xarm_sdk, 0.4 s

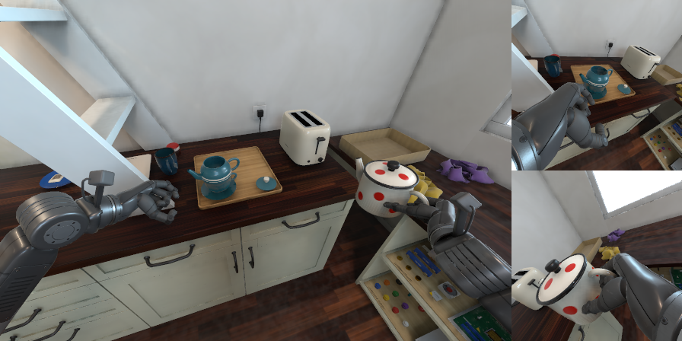R 434 -395 180, 85 27 -44, 33 -94 6, 20, tips 15 2 126, 21 42 62, 6 33 89, -12 65 121, -34 78 112. L 410 194 187, 16 -72 -68, -98 -21 -1, 26, tips 16 -19 106, 16 -76 107, 6 -43 74, -10 -40 66, -21 -39 59. Base. Head 0 38. Camera 79 -3 561, 79 0 -62, 0 -100 0
right.set_servo_cartesian([434.0, -395.0, 179.6, 172.8, -63.7, 25.8])
right.set_gripper_position(180)
right.move_thumb(14.6, 2.4, 126.3)
right.move_index(20.6, 42.3, 62.4)
right.move_middle(5.6, 33.3, 89.2)
right.move_ring(-11.6, 65.2, 120.8)
right.move_little(-33.6, 78.5, 112.1)
left.set_servo_cartesian([409.7, 194.3, 187.4, -179.5, -47.4, -78.3])
left.set_gripper_position(229)
left.move_thumb(16.0, -18.7, 106.3)
left.move_index(16.2, -75.9, 107.4)
left.move_middle(5.9, -43.1, 74.0)
left.move_ring(-9.8, -40.4, 65.7)
left.move_little(-21.5, -39.1, 59.3)
base.move(0.0, 0.0, 0.0)
head.move(0.1, 38.0)

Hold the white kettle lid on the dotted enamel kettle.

right.set_servo_cartesian([433.2, -394.9, 182.5, 172.5, -64.7, 26.0])
right.set_gripper_position(51)
right.move_thumb(16.7, 9.0, 127.1)
right.move_index(20.6, 42.8, 58.0)
right.move_middle(5.6, 33.4, 89.1)
right.move_ring(-10.4, 62.3, 121.3)
right.move_little(-33.6, 78.4, 112.3)
left.set_servo_cartesian([409.2, 194.7, 187.6, -179.4, -47.4, -78.3])
left.set_gripper_position(226)
left.move_thumb(15.9, -18.6, 106.3)
left.move_index(16.0, -76.3, 107.8)
left.move_middle(5.9, -43.1, 74.1)
left.move_ring(-9.8, -40.4, 64.9)
left.move_little(-21.3, -39.1, 59.4)
base.move(7.7, -40.8, -0.6)
